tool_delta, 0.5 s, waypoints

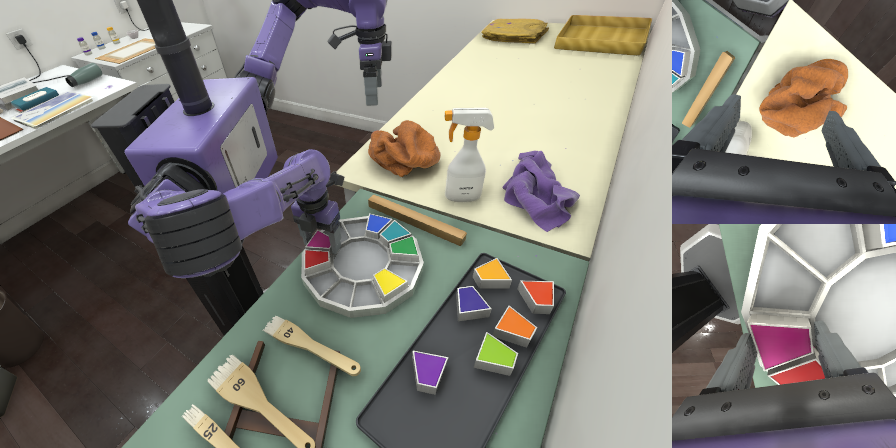R -112 630 602, 0 100 0, 89 0 -45, 67. L 48 409 910, 0 100 0, 18 0 98, 94. Base. Camera 1534, -8 69 72, 99 12 0

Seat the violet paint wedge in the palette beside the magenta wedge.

R496507460500500505500 L500500500 B500500500
